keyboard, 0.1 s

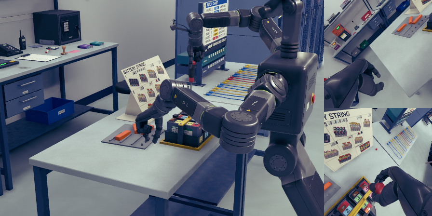R 142 485 2107, -8 95 -30, 23 31 92, 29, tips 15 26 124, 23 68 125, 6 71 125, -10 42 56, -22 41 51. L -37 591 1451, 0 100 0, 81 0 -58, 6, tips 16 -32 124, 16 -62 126, 6 -43 74, -10 -40 66, -22 -39 59. Base. Camera 792, 0 31 95, 100 0 0

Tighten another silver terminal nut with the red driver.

R> d1 e12 x15
